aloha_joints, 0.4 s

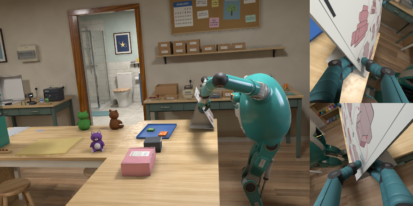R joints 21 79 0 89 125 -91 32, 396 -383 168, 3 72 -69, 93 -27 -23, 0, tips 0 -7 145, 12 8 146, -12 8 146. L joints 113 65 -107 123 123 -19 78, 391 3 169, 6 -72 -69, -92 -30 24, 0, tips 0 7 145, 12 -8 146, -12 -8 146. Torso joints 477. Base. Camera 330 2274 732, 19 -96 -21, -98 -18 -8
[1.969, 1.139, -1.871, 2.144, 2.152, -0.325, 1.359, 0.00, 0.000, 0.007, 0.145, 0.012, -0.008, 0.146, -0.012, -0.008, 0.146, 0.374, 1.385, -0.003, 1.562, 2.181, -1.593, 0.565, 0.00, 0.000, -0.007, 0.145, 0.012, 0.008, 0.146, -0.012, 0.008, 0.146, 0.477, 0.000, 0.000, 0.000]

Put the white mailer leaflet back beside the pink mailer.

[1.968, 1.141, -1.870, 2.144, 2.152, -0.326, 1.357, 0.00, 0.000, -0.008, 0.137, 0.012, 0.003, 0.141, -0.012, 0.003, 0.141, 0.372, 1.385, -0.001, 1.563, 2.181, -1.592, 0.566, 0.00, 0.000, 0.006, 0.138, 0.012, -0.004, 0.141, -0.012, -0.003, 0.141, 0.477, -0.001, 0.008, -0.003]
